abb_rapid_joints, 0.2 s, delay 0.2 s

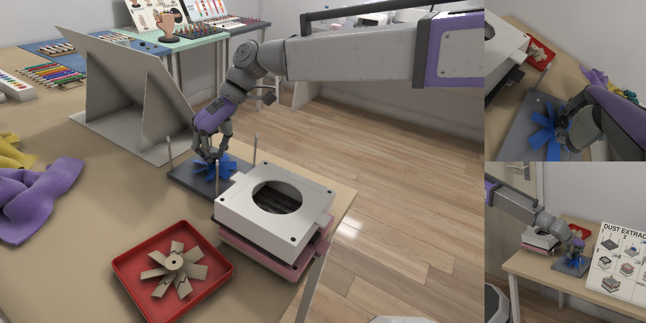R joints 5 75 197 38 -67 -83, 733 49 819, -2 -1 -100, 42 91 -1, 17, tips 14 30 121, 24 62 122, 6 63 122, -8 28 68, -17 30 58. Torso joints 695. Base. Camera 392 517 1216, 40 -71 -58, -85 -52 5
MoveAbsJ [5.0,75.1,197.4,37.6,-66.9,-82.8], vmax, fine, tool0;
g_MoveTo 17.4;
Set_thumb [14.5,30.2,121.4];
Set_index [23.9,62.3,122.3];
Set_middle [6.3,63.1,122.4];
Set_ring [-8.0,28.1,67.6];
Set_little [-16.6,30.2,58.4];
Set_torso [694.6];
Set_base [0.0,0.0,0.0];

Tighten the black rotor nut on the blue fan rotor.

MoveAbsJ [-0.3,73.3,126.3,15.8,-38.6,-26.0], vmax, fine, tool0;
g_MoveTo 2.4;
Set_thumb [17.2,50.9,114.5];
Set_index [22.1,53.5,120.0];
Set_middle [6.0,52.7,118.5];
Set_ring [-8.0,27.9,64.6];
Set_little [-16.1,30.8,58.2];
